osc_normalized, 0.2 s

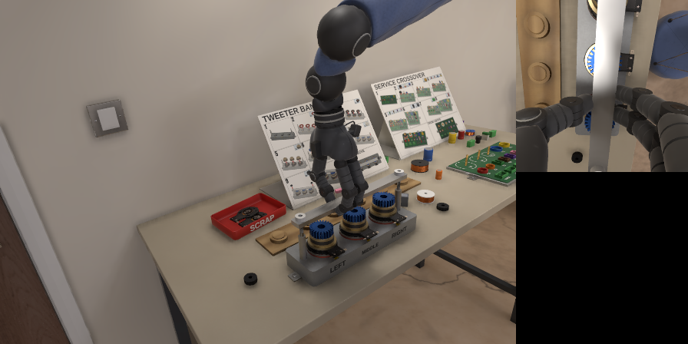R 700 51 1002, -5 -4 -100, -98 17 5, 21, tips 0 -21 175, 15 23 178, -15 22 178. Base. Camera 296 594 1382, 71 -58 -40, -66 -74 -11

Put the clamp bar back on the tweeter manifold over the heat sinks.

[-0.001, 0.002, -0.015, 0.000, 0.000, 0.000, 0.92, 0.000, 0.000, 0.000, 0.000, 0.000, 0.000, 0.000, 0.000, 0.000, 0.000, 0.000, 0.000]
